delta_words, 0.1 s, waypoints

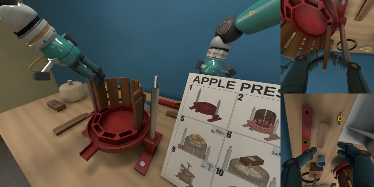R 227 202 362, -22 98 -3, -22 -8 -97, 53, tips 0 -35 145, 12 35 147, -12 35 147. L -148 116 318, 36 78 51, -85 4 53, 7, tips 0 12 144, 12 -12 146, -12 -13 146. Base. Head 0 28. Camera 344, 0 47 88, 100 0 0

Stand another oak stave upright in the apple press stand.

R left 6 down 28 away 11 cw 7 tipright 6t500500500m500500500 L left 1 down 1 tipaway 0 close 7t500471482i500523488m500524488 B500500500 E500498
